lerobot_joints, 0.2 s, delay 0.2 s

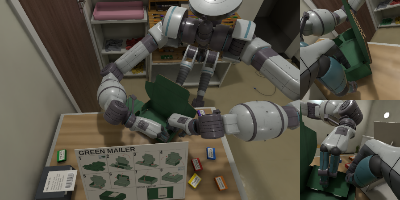R joints 95 35 -45 94 112 -67 -25, 743 0 92, -26 52 -82, 30 85 44, 0, tips 21 51 153, 25 67 156, 8 54 86. L joints 134 44 -95 104 124 -59 -49, 682 36 59, -2 -5 -100, 17 98 -5, 23, tips 22 -29 153, 22 -93 154, 9 -53 89. Torso joints 242. Base. Camera 1091 73 818, -56 -24 -79, -40 91 1
{"right_j1.pos": 95.1, "right_j2.pos": 35.2, "right_j3.pos": -44.7, "right_j4.pos": 94.0, "right_j5.pos": 112.3, "right_j6.pos": -67.1, "right_j7.pos": -25.3, "right_grip.pos": 0, "right_thumb_x.pos": 21.1, "right_thumb_y.pos": 50.6, "right_thumb_z.pos": 152.9, "right_index_x.pos": 25.2, "right_index_y.pos": 66.7, "right_index_z.pos": 155.7, "right_middle_x.pos": 8.2, "right_middle_y.pos": 54.2, "right_middle_z.pos": 86.0, "left_j1.pos": 134.4, "left_j2.pos": 44.1, "left_j3.pos": -95.4, "left_j4.pos": 103.9, "left_j5.pos": 123.6, "left_j6.pos": -59.4, "left_j7.pos": -49.0, "left_grip.pos": 20, "left_thumb_x.pos": 21.7, "left_thumb_y.pos": -29.4, "left_thumb_z.pos": 152.9, "left_index_x.pos": 21.6, "left_index_y.pos": -92.9, "left_index_z.pos": 154.5, "left_middle_x.pos": 8.6, "left_middle_y.pos": -53.4, "left_middle_z.pos": 89.2, "t1.pos": 241.6, "forward.pos": 0.0, "left.pos": 0.0, "turn_left.pos": 0.0}

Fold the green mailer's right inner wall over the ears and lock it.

{"right_j1.pos": 95.2, "right_j2.pos": 35.1, "right_j3.pos": -45.3, "right_j4.pos": 93.7, "right_j5.pos": 111.7, "right_j6.pos": -67.3, "right_j7.pos": -25.1, "right_grip.pos": 0, "right_thumb_x.pos": 22.1, "right_thumb_y.pos": 52.6, "right_thumb_z.pos": 151.9, "right_index_x.pos": 26.2, "right_index_y.pos": 57.7, "right_index_z.pos": 152.7, "right_middle_x.pos": 8.2, "right_middle_y.pos": 54.2, "right_middle_z.pos": 85.9, "left_j1.pos": 135.9, "left_j2.pos": 43.0, "left_j3.pos": -97.2, "left_j4.pos": 103.7, "left_j5.pos": 122.8, "left_j6.pos": -59.7, "left_j7.pos": -48.0, "left_grip.pos": 17, "left_thumb_x.pos": 21.6, "left_thumb_y.pos": -29.6, "left_thumb_z.pos": 153.0, "left_index_x.pos": 22.1, "left_index_y.pos": -87.3, "left_index_z.pos": 154.2, "left_middle_x.pos": 8.6, "left_middle_y.pos": -54.2, "left_middle_z.pos": 84.9, "t1.pos": 239.1, "forward.pos": 0.0, "left.pos": 0.1, "turn_left.pos": 0.0}
